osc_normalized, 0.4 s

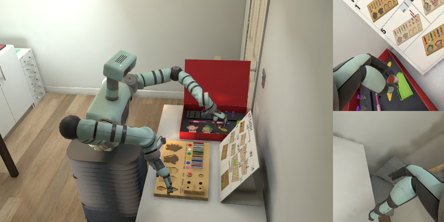R 400 -472 299, 0 0 -100, 64 -77 0, 81, tips 13 -10 103, 18 89 104, 3 90 105. L 634 154 106, 1 0 -100, -100 -3 -1, 18, tips 12 -23 104, 18 -53 105, 3 -54 105. Base. Camera 562 -1288 1266, -13 80 -59, 99 14 -4

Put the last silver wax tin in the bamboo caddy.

[0.000, 0.000, 0.000, 0.000, 0.000, 0.000, -1.00, 0.000, 0.000, 0.000, 0.000, 0.000, 0.000, 0.000, 0.000, 0.000, -0.424, -0.428, 0.022, 0.005, -0.004, -0.142, 0.93, 0.000, 0.000, 0.000, 0.000, 0.000, 0.000, 0.003, 0.007, 0.000, 0.000, 0.000, 0.000]
